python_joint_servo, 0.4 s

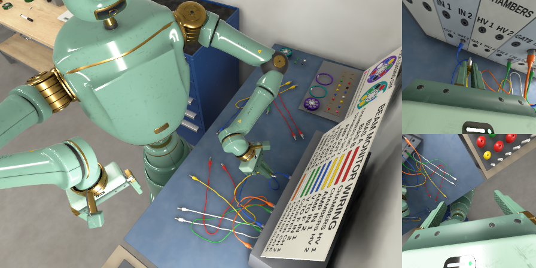R joints 120 48 -100 109 -109 115 -159, 419 -223 405, 0 0 -100, 0 -100 0, 110. L joints 67 38 -103 106 53 -104 -31, 482 238 96, 56 36 -74, 53 -85 -1, 10. Torso joints 428. Base. Camera 749 -115 993, -52 23 -82, 55 83 -11
right.servo_j([2.091, 0.845, -1.750, 1.896, -1.894, 2.004, -2.771])
right.gripper.move(0.110)
left.servo_j([1.175, 0.667, -1.800, 1.848, 0.932, -1.815, -0.546])
left.gripper.move(0.010)
torso.move(0.428)
base.move(0.000, 0.000, 0.000)

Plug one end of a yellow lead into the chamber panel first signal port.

right.servo_j([2.091, 0.846, -1.750, 1.897, -1.894, 2.004, -2.771])
left.servo_j([1.184, 0.709, -1.867, 1.745, 0.719, -1.464, -0.806])
left.gripper.move(0.000)
